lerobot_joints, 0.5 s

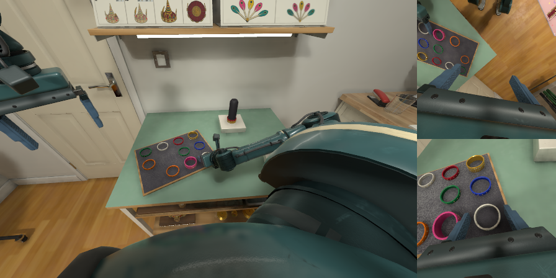R joints 41 68 -83 120 0 -61 -84, 447 -322 826, 73 -16 -67, -22 -98 0, 75. L joints 109 18 -87 80 -74 102 -116, 478 49 1150, 0 0 -100, 0 100 0, 110. Torso joints 418. Base. Head -38 43. Camera 94 -51 1351, 57 -45 -68, -62 -79 0
{"right_j1.pos": 41.3, "right_j2.pos": 68.4, "right_j3.pos": -83.3, "right_j4.pos": 119.9, "right_j5.pos": -0.4, "right_j6.pos": -60.7, "right_j7.pos": -83.5, "right_grip.pos": 68, "left_j1.pos": 108.8, "left_j2.pos": 17.8, "left_j3.pos": -86.5, "left_j4.pos": 79.9, "left_j5.pos": -73.7, "left_j6.pos": 101.9, "left_j7.pos": -115.5, "left_grip.pos": 100, "t1.pos": 417.8, "forward.pos": 0.0, "left.pos": 0.0, "turn_left.pos": 0.0, "pan.pos": -38.3, "tilt.pos": 43.0}

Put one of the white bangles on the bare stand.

{"right_j1.pos": 41.3, "right_j2.pos": 68.4, "right_j3.pos": -83.3, "right_j4.pos": 119.9, "right_j5.pos": -0.4, "right_j6.pos": -60.7, "right_j7.pos": -83.5, "right_grip.pos": 49, "left_j1.pos": 108.8, "left_j2.pos": 17.8, "left_j3.pos": -86.5, "left_j4.pos": 79.9, "left_j5.pos": -73.7, "left_j6.pos": 101.9, "left_j7.pos": -115.5, "left_grip.pos": 100, "t1.pos": 417.8, "forward.pos": 0.1, "left.pos": 0.0, "turn_left.pos": 0.0, "pan.pos": -38.2, "tilt.pos": 43.0}
